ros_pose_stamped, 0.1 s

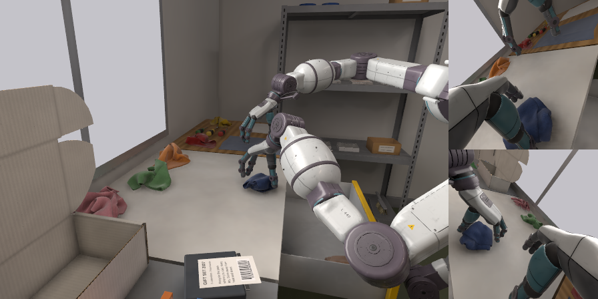R 762 -280 942, 0 0 -100, 82 57 0, 100, tips 21 -2 154, 30 118 155, 6 118 155. L 734 -96 840, 1 -1 -100, -84 54 -1, 116, tips 22 11 153, 30 -125 155, 5 -127 155. Base. Camera 643 896 1273, 21 -93 -31, -97 -23 1
right_pose: {position: {x: 0.7623, y: -0.2802, z: 0.9418}, orientation: {x: 0.465, y: 0.885, z: 0.002, w: 0.002}}
right_gripper: {position: 0.1004}
right_thumb: {thumb_x: 0.0208, thumb_y: -0.0025, thumb_z: 0.1535}
right_index: {index_x: 0.0301, index_y: 0.1181, index_z: 0.1548}
right_middle: {middle_x: 0.0056, middle_y: 0.1185, middle_z: 0.1548}
left_pose: {position: {x: 0.7343, y: -0.0957, z: 0.8400}, orientation: {x: -0.479, y: 0.878, z: -0.007, w: 0.002}}
left_gripper: {position: 0.1164}
left_thumb: {thumb_x: 0.0217, thumb_y: 0.0108, thumb_z: 0.1528}
left_index: {index_x: 0.0298, index_y: -0.1249, index_z: 0.1551}
left_middle: {middle_x: 0.0053, middle_y: -0.1270, middle_z: 0.1550}
base: {forward: 0.0000, left: 0.0000, turn_left: 0.000}

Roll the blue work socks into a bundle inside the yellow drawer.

right_gripper: {position: 0.1001}
right_thumb: {thumb_x: 0.0209, thumb_y: -0.0024, thumb_z: 0.1536}
right_index: {index_x: 0.0300, index_y: 0.1184, index_z: 0.1548}
right_middle: {middle_x: 0.0056, middle_y: 0.1187, middle_z: 0.1548}
left_pose: {position: {x: 0.7344, y: -0.0957, z: 0.8275}, orientation: {x: -0.479, y: 0.878, z: -0.007, w: 0.002}}
left_gripper: {position: 0.1163}
left_thumb: {thumb_x: 0.0213, thumb_y: 0.0103, thumb_z: 0.1532}
left_index: {index_x: 0.0299, index_y: -0.1263, index_z: 0.1549}
left_middle: {middle_x: 0.0054, middle_y: -0.1272, middle_z: 0.1550}
base: {forward: -0.0001, left: 0.0000, turn_left: 0.000}
